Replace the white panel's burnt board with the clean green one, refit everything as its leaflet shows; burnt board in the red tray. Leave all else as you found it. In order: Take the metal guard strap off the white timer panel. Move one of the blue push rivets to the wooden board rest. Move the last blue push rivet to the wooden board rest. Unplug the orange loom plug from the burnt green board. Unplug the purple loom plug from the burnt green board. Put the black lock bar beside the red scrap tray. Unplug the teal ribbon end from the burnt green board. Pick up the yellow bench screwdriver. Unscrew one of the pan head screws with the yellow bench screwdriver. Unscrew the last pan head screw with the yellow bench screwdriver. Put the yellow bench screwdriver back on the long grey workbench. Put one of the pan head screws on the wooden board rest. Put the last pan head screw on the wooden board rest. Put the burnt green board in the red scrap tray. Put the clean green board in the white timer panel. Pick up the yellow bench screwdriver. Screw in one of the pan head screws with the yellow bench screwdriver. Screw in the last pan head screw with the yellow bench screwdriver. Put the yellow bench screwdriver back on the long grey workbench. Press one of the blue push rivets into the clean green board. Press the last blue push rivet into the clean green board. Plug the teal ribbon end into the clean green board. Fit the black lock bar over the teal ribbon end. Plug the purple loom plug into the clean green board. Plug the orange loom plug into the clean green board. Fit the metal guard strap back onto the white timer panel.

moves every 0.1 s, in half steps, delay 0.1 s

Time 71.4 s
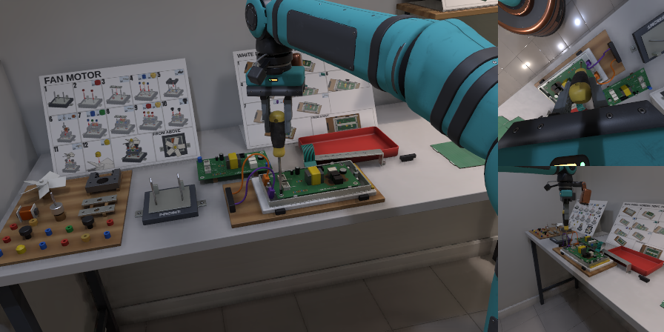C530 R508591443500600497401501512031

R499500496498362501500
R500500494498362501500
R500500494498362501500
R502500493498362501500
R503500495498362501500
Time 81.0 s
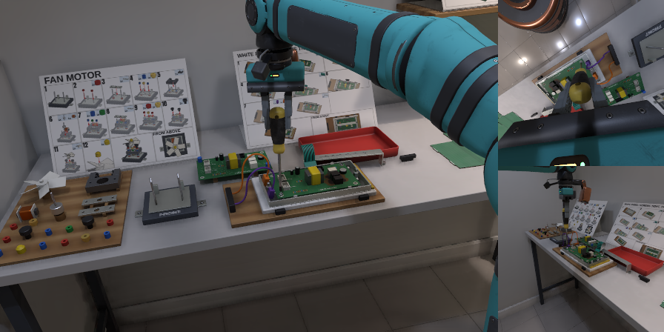C530 R509589443499600497403500524031

R505496496500636500500
R503498497500638500500
R503498497500638500500
R503496495500638500500
R503496495498636501500
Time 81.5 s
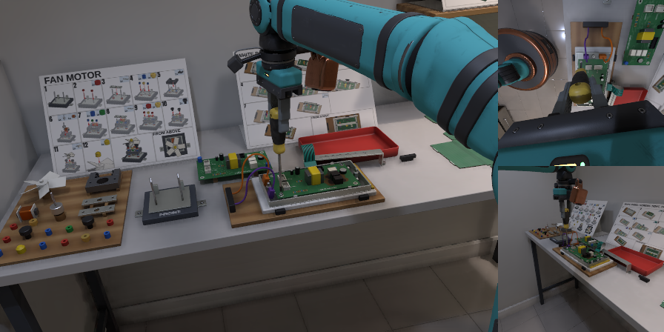C530 R509589442497600499470500595031

R503496495498634501500
R501504498498600501500
R501512498500554500500
R501514498500484500500
R502508499500424500500
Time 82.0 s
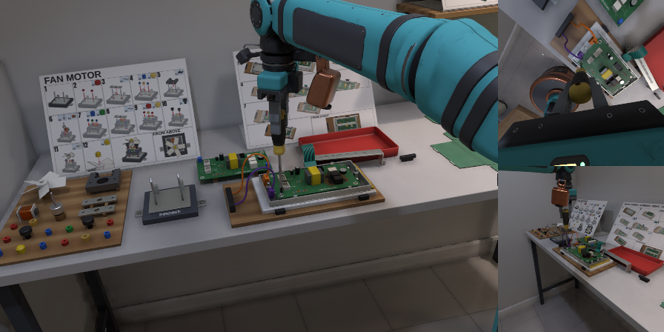C530 R509590442497600501541500591031

R502502499500384500500
R501500502500368500500
R500500500500364500500
R500500500500362500500
R499500498500362500500
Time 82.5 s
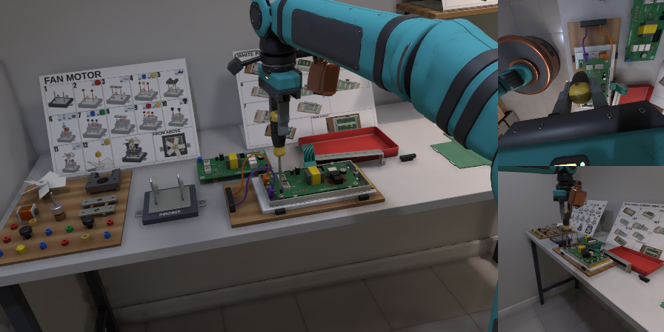C530 R509591442498600498458501591031

R499500498501362502500
R499500498501362502500
R499500498501362502500
R499500496500362500500
R499500496500362500500
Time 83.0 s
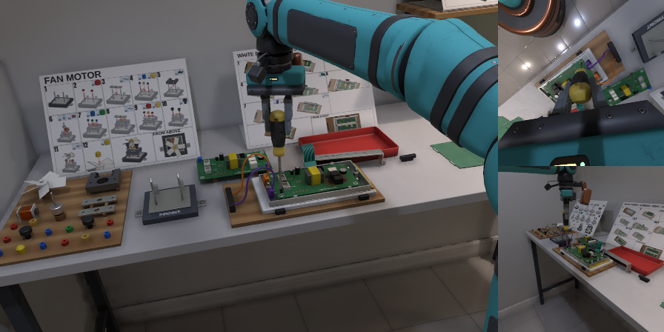C530 R509591443500600497401500512031

R499500496500362500500
R501500496500362500500
R501500496498362501500
R503500495498360501500
R503500495498360501500
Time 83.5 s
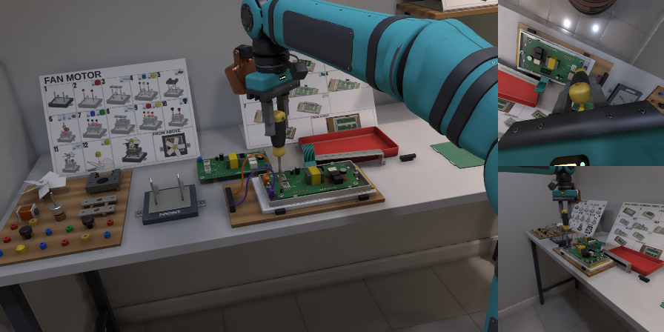C530 R508591442503600499438501422031

R502500493498362501500
R503500495500362500500
R503500495500362500500
R505500494498362501500
R505500496498362501500
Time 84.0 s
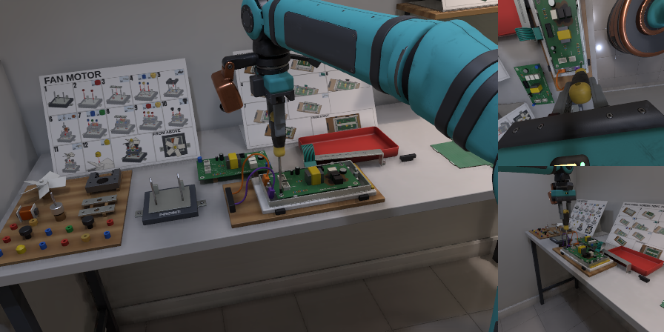C530 R508591442502600502535501406031

R505500496499362498500
R503500497499362498500
R503500497499390498500
R503500497499434498500
hold
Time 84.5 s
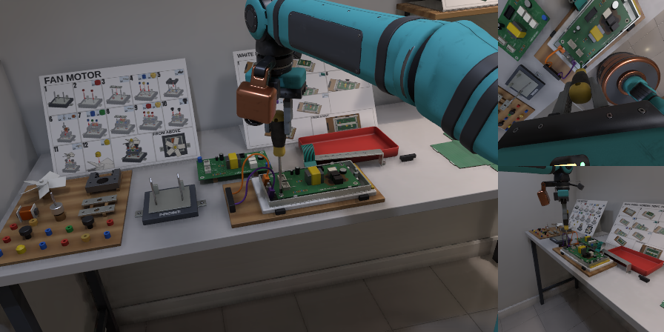C530 R508591441500600503596501472031

hold
hold
hold
R501492498
R501484498500508500500
R501484498500546500500
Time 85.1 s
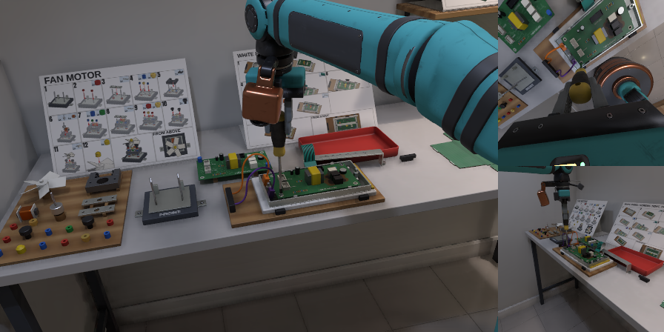C530 R508591441500600503598500479031

R501488498500588500500
R500494500500620500500
R498496501500632500500
R500496500501636502500
R500496500501636502500
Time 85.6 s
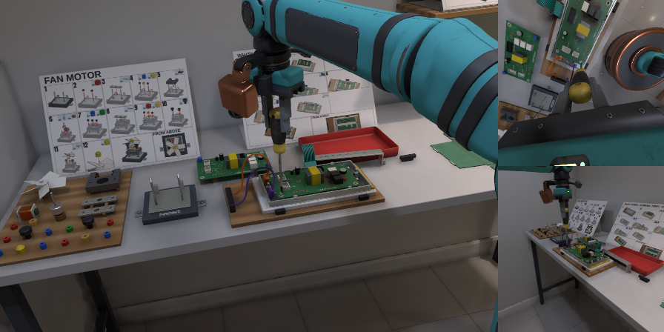C530 R508589442502600502567500426031

R502496499501636502500
R502498499500636500500
R502498499500638500500
R502498499500638500500
R502496501502638499500
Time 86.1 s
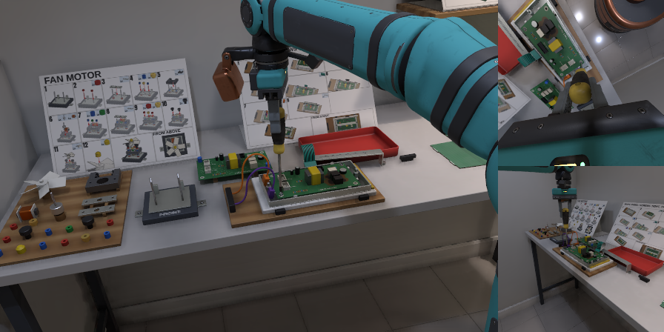C530 R508589442502600499473500404031

R504496501502636499500
R504496499500636500500
R504496499500636500500
R504498499500636500500
R504498499500636500500
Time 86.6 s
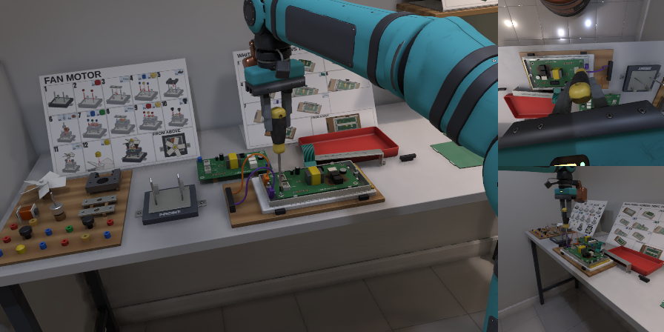C530 R508589442500600497404500473031

R503498497500636500500
R505496496500638500500
R505496496499638498500
R505496496499638498500
R503496495500636500500
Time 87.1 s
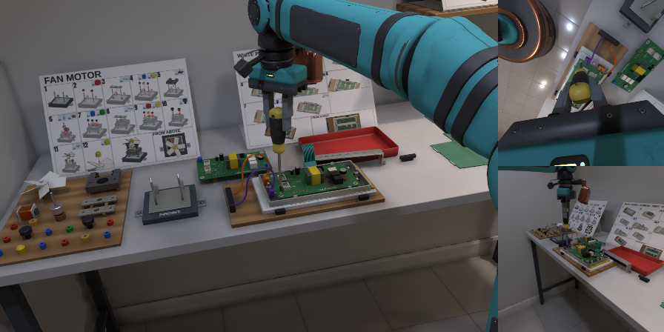C530 R509589442498600498427500568031

R503496495500636500500
R503496495500636500500
R501498496500634500500
R501504496500600500500
R501512498
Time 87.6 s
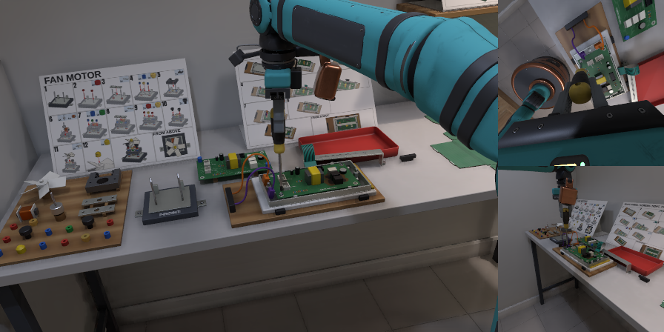C530 R509589442498600500519500598031

R502512499498484501500
R502508499498424501500
R502502499500384500500
R502500499500368500500
R500500500500364500500
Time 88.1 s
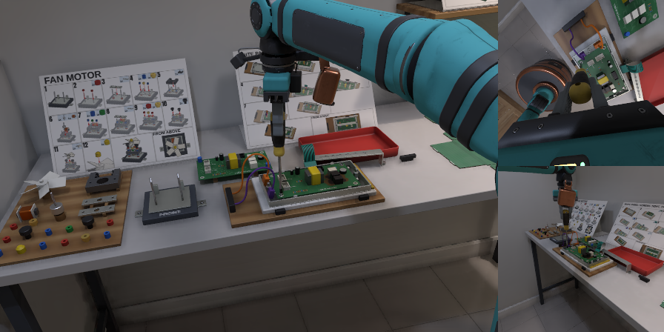C530 R509591442497600500507501600031

R500500500500362500500
R499500498500362500500
R499500498501362502500
R499500498501362502500
R499502498501362502500
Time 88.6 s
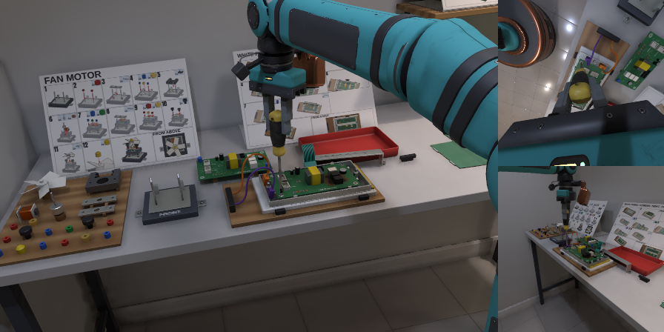C530 R509591443499600497419501559031

R499502496501362502500
R499502496501362502500
R499502496500362500500
R499502496500362500500
R499502496498362501500
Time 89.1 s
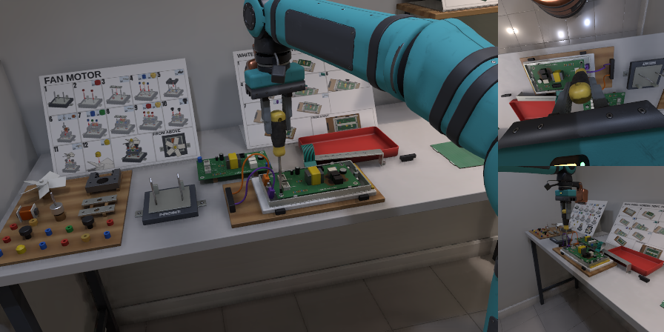C530 R508591442502600498407501462031

R501502496498362501500
R503502495498362501500
R502502493498360501500
R502502493498360501500
R503502495498362501500
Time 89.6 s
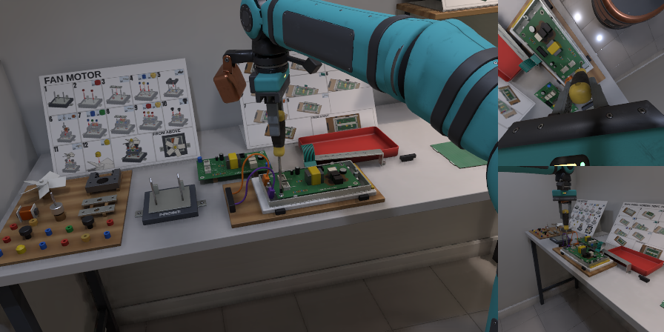C530 R508591442503600500484501401031

R503502495498362501500
R503502495498362501500
R505502496500362500500
R505502496500362500500
R503502497500390500500
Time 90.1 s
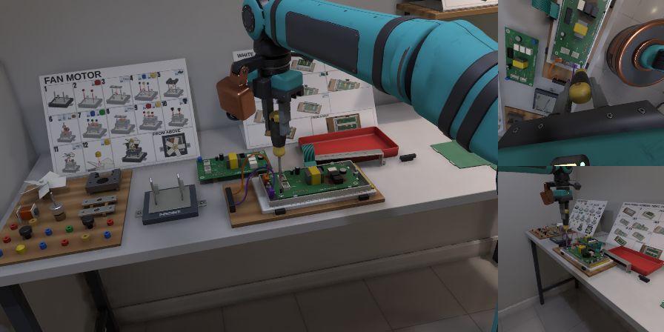C530 R508591441501600503576501435031

R503502497499434498500
hold
hold
hold
R502498499
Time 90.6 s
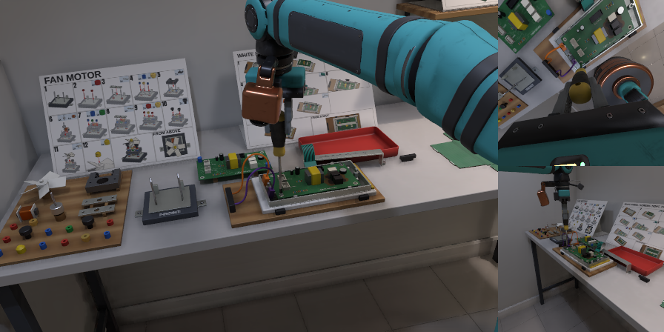C530 R508591441500600503598501478031

R502488499498508501500
R504474499498522501500
R503458497501556502500
R505450496501592502500
R511452501501620504500
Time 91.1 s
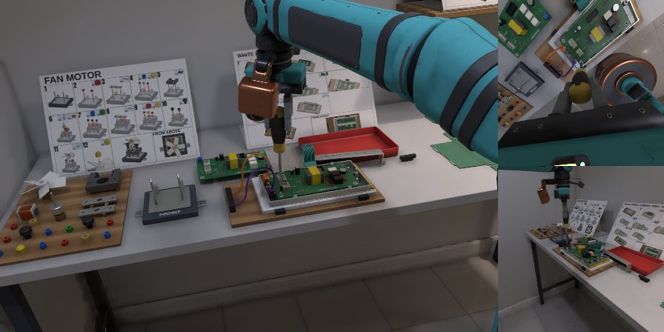C530 R509588441500600502594500466031

R519460507501632504500
R529472514501636504500
R537482518501636504500
R544490522499638504500
R547494526499638504500
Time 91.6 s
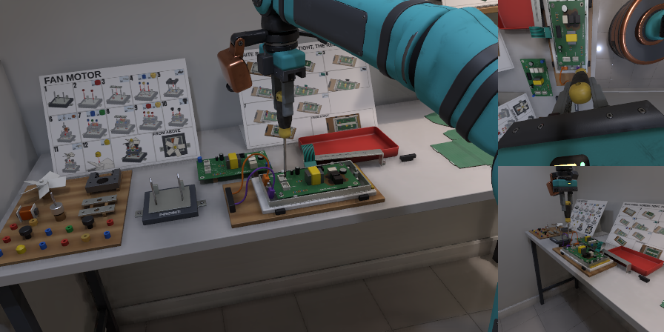C530 R513580444500600502527502404031

R548496528501638504500
R548496528501636504500
R548496528501636504500
R548496528499636504500
R546498530499638502500
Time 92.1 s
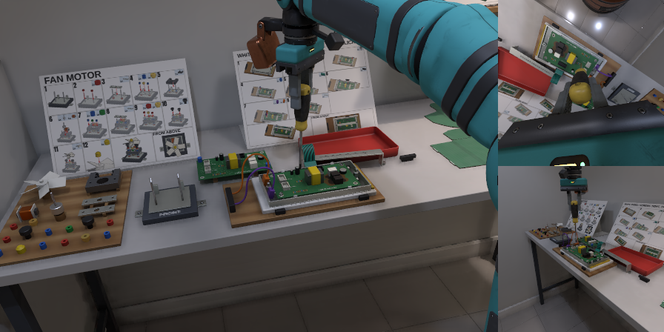C530 R522580450499600502432501427031

R544498531499638502500
R544498531499636502500
R546498530499636502500
R547496532499636502500
R547496532499638502500
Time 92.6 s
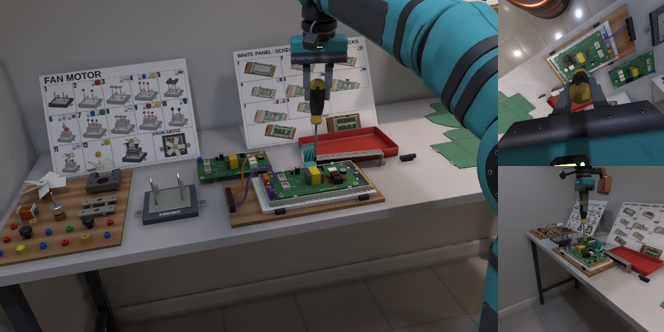C530 R532580457498600502402498520031

R547496532497638503500
R547498532497636503500
R547498532497636503500
R545500533496636501500
R540506528496638501500
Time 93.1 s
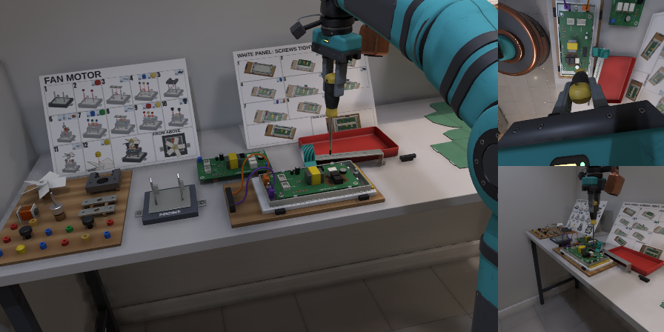C530 R542580464498600502466497594031

R534516523497636503500
R523524516497624503500
R515524508499606502500
R507518502498568501500
R502508499500534500500
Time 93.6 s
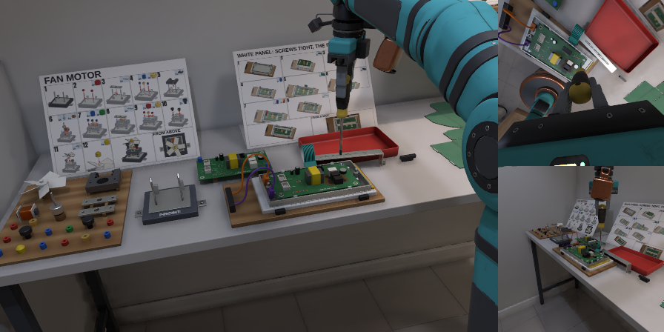C530 R548584469498600502557500582031

R501500498
hold
hold
hold
R504508505500502500500
R508520512
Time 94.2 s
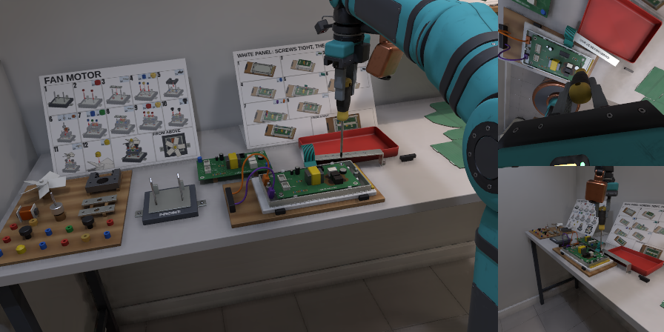C530 R548585470498600502569500573031

R508526512
R504524507
R502520499
R501518498501492502500
R501512498501454502500
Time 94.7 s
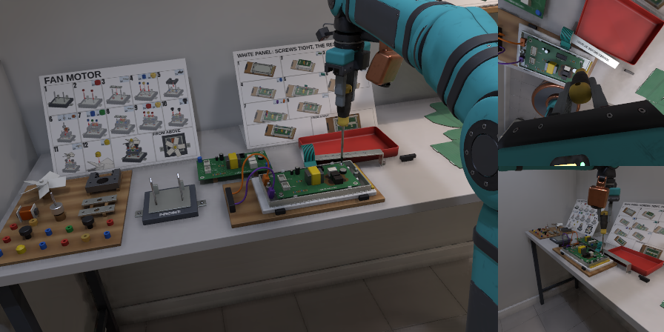C530 R549590472498600502569500572031

R502504499500412500500
R501502502500380500500
R501502502500368500500
R500502500500362500500
R500502500500362500500
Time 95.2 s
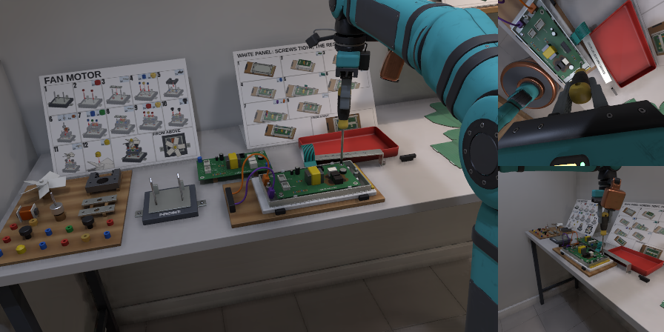C530 R550591472497600500516501599031

R498502501500362500500
R498500499500362500500
R498500499500362500500
R498500499500362500500
R499500498500362500500
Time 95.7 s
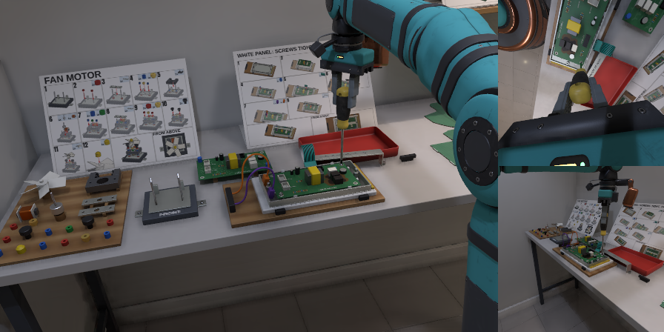C530 R549591473499600497424501565031

R499500496500362500500
R499500496501364502500
R499500496500364500500
R499500496498362501500
R499500496500362500500
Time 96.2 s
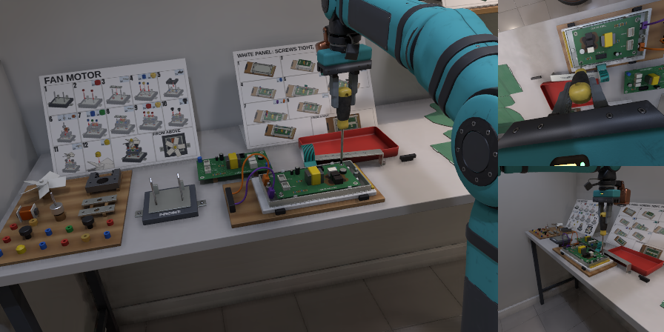C530 R548591472502600498405501469031

R501502496498362501500
R501502496498362501500
R501502496498362501500
R501502496498364501500
R503502495500364500500
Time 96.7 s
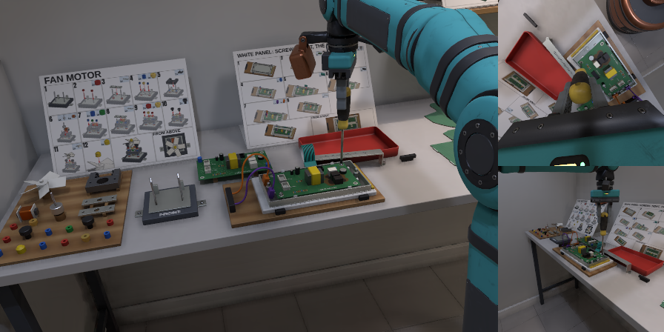C530 R548591472503600500477501403031

R503502497498362501500
R503502497498362501500
R503502497498366501500
R501502498500400500500
R501502498500444500500
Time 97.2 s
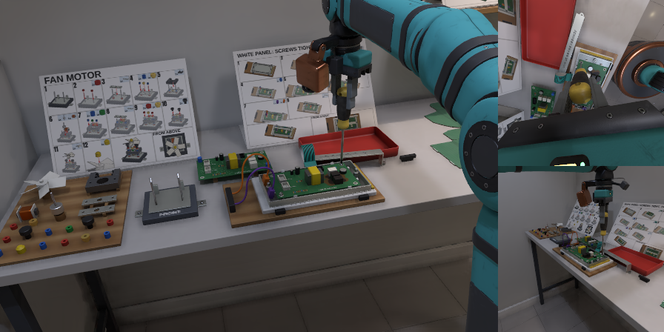C530 R549591472501600503571501429031

hold
hold
R501502498500498500500
hold
hold
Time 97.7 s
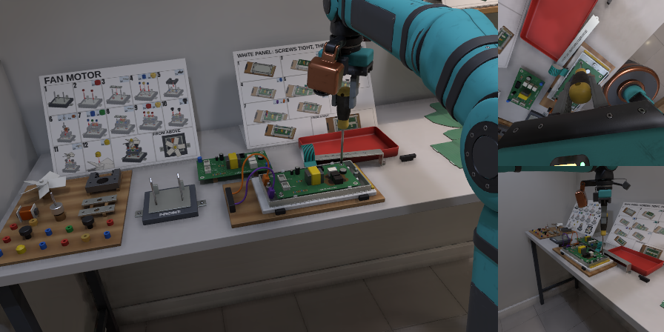C530 R549591471501600503586501449031

R499492498
R499484498500508500500
R499482498500546500500
R499486498500590500500
R499494498500622500500
